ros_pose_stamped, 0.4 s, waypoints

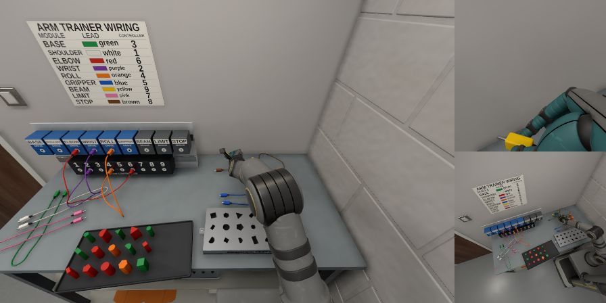R 671 149 114, 60 57 -57, 69 -72 0, 2, tips 13 29 104, 14 50 105, 6 38 54. Base. Camera 25 159 667, 77 -1 -63, -1 -100 0
pose: {position: {x: 0.6712, y: 0.1486, z: 0.1139}, orientation: {x: -0.821, y: -0.330, z: -0.433, w: 0.172}}
gripper: {position: 0.0022}
thumb: {thumb_x: 0.0132, thumb_y: 0.0290, thumb_z: 0.1042}
index: {index_x: 0.0136, index_y: 0.0496, index_z: 0.1053}
middle: {middle_x: 0.0058, middle_y: 0.0378, middle_z: 0.0539}
base: {forward: 0.0000, left: 0.0000, turn_left: 0.000}

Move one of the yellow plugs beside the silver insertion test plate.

pose: {position: {x: 0.6281, y: 0.1877, z: 0.1168}, orientation: {x: -0.763, y: -0.448, z: -0.402, w: 0.234}}
gripper: {position: 0.0000}
thumb: {thumb_x: 0.0147, thumb_y: 0.0413, thumb_z: 0.0997}
index: {index_x: 0.0154, index_y: 0.0372, index_z: 0.1008}
middle: {middle_x: 0.0058, middle_y: 0.0379, middle_z: 0.0532}
base: {forward: 0.0000, left: -0.0001, turn_left: 0.000}
